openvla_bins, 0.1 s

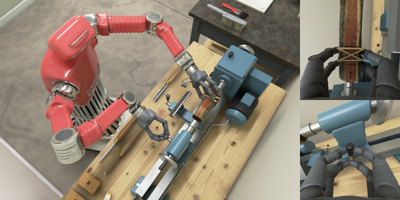R 67 160 1127, 73 66 15, -66 75 -7, 11, tips 18 -12 145, 18 15 144, -18 5 142, -18 -6 142. L 290 -9 1134, 54 80 -27, -8 36 93, 43, tips 18 29 146, 18 -30 146, -18 -29 146, -18 27 145. Camera 1252, -3 -44 -90

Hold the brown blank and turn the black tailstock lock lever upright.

130 126 129 118 121 123 0 128 129 128 128 128 128 128 128 128 128 129 128 128 128 128 128 128 128 58 128 128 128 128 128 128 128 128 128 128 128 128
